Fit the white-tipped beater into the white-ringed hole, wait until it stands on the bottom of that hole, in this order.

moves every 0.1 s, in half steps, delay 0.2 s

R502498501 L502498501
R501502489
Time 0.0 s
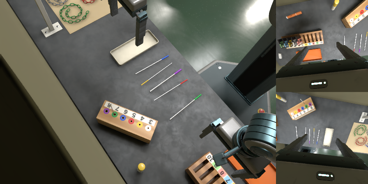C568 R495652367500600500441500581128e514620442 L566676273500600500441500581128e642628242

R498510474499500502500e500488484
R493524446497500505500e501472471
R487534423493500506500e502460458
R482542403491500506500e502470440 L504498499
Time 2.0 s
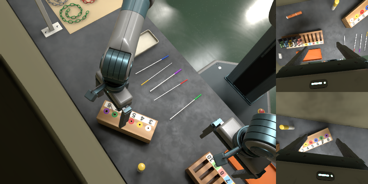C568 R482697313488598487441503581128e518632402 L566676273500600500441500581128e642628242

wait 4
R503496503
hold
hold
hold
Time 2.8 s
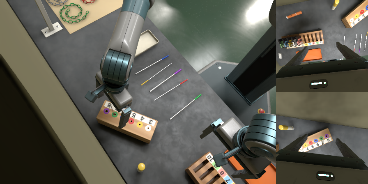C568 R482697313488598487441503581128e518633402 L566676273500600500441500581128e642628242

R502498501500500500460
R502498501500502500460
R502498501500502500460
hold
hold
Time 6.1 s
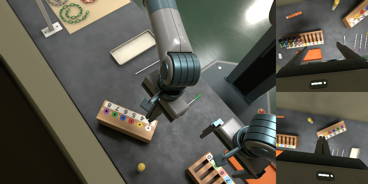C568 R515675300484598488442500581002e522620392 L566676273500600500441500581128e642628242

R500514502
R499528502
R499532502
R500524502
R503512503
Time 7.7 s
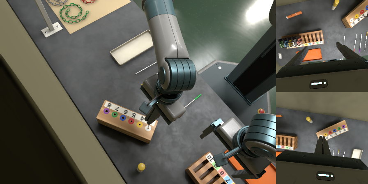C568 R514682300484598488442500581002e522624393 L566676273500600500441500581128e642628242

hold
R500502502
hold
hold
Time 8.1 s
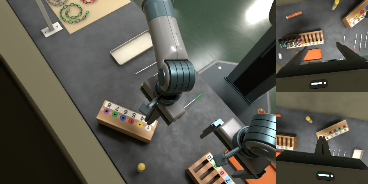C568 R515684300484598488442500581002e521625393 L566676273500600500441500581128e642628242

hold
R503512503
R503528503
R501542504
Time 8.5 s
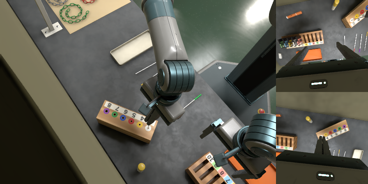C568 R514684300484598488442500581002e522625393 L566676273500600500441500581128e642628242

R500546502
R500546502
R500542502
R502532501500500502500
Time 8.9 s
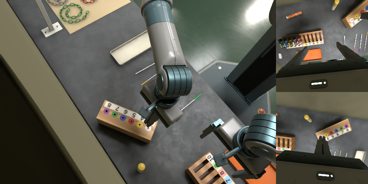C568 R515691300484598488442500581002e521628393 L566676273500600500441500581128e642628242

R502522501
R502512501
hold
R501500504
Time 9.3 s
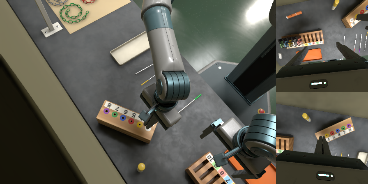C568 R515697300483598488442500581002e522632393 L566676273500600500441500581128e642628242

hold
hold
R500500502500500500523
hold
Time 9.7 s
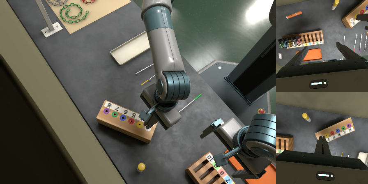C568 R515697300483598488442500581002e521632393 L566676273500600500441500581128e642628242

hold
hold
R503488503500500500529
R505474505
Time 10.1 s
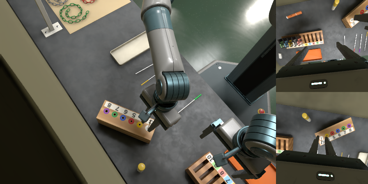C568 R514697300483598488442500581025e521632393 L566676273500600500441500581128e642628242

R510450508500500500530
R513428511
R517410512500500500525
R518398514
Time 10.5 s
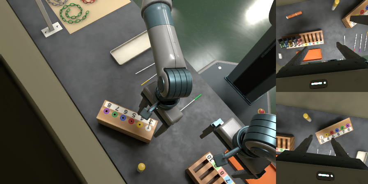C568 R515692301483598488442500581084e521630394 L566676273500600500441500581128e642628242

R520396514500500500514
R518400514
R516416513501500498506
R511438510
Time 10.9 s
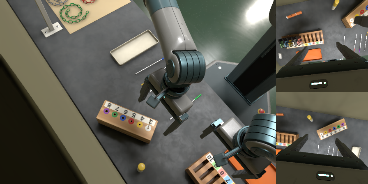C568 R518677302483598488442500581122e521621395 L566676273500600500441500581128e642628242

R508462506
R505480505500500500500
R503490503
hold
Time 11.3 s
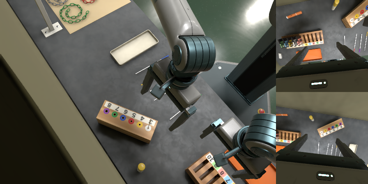C568 R520665304484598488442500581128e522614395 L566676273500600500441500581128e642628242

hold
hold
hold
hold
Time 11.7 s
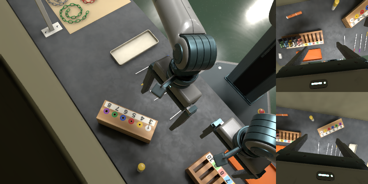C568 R520664304484598488442500581128e522614395 L566676273500600500441500581128e642628242

hold
hold
hold
hold
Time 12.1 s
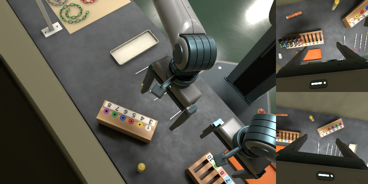C568 R520664304484598488442500581128e522614395 L566676273500600500441500581128e642628242

hold
hold
hold
hold
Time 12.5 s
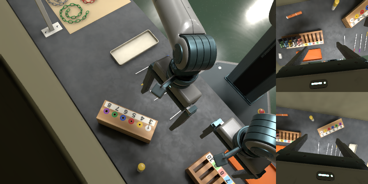C568 R520664304484598488442500581128e522614395 L566676273500600500441500581128e642628242

hold
hold
hold
hold
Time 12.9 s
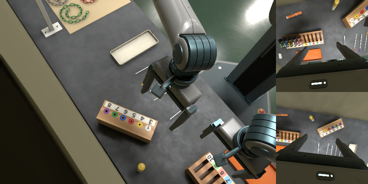C568 R520664304484598488442500581128e522614395 L566676273500600500441500581128e642628242

done
